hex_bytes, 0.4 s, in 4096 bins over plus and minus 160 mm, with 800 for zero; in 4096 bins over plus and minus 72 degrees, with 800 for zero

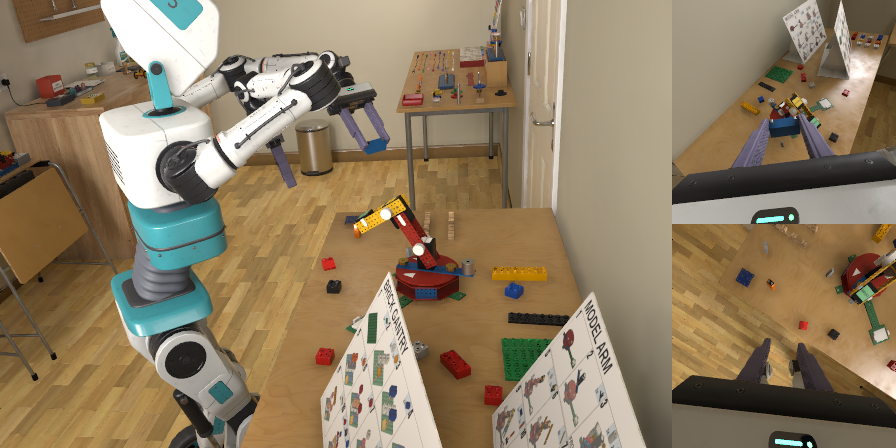R -183 566 1519, 23 97 6, 26 -1 -97, 49. L 47 479 1493, 36 64 -68, -88 0 -47, 53. Base. Camera 1607, -4 42 91, 99 10 0

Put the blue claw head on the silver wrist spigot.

80480A7FD8008008009DF800800800800800800A016207D690F
